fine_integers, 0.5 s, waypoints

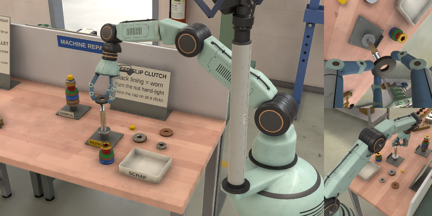R 523 384 193, -23 31 -92, -57 73 39, 47, tips 0 -17 133, 35 18 149, -34 18 149. Base. Camera -838 962 1000, 73 -46 -50, -52 -85 1
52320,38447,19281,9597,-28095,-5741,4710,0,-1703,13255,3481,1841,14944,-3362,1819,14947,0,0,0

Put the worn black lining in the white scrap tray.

43805,36918,21104,12743,-27102,-4743,3297,0,-1589,13288,2592,1579,14799,-2544,1615,14820,-67,-4,1
